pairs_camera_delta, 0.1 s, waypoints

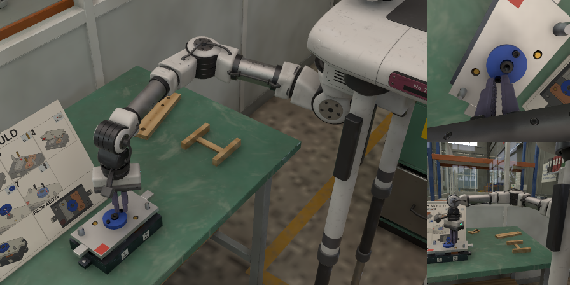R -232 159 1433, -1 77 64, -99 8 -11, 9. Base. Camera 1935, 0 -76 -64

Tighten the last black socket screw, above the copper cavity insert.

position x=+4 y=+0 z=+0 rotation rx=-0.3 ry=+29.4 rz=+24.9 grip=-9 | base forward=+0 left=+0 turn_left=+0.0
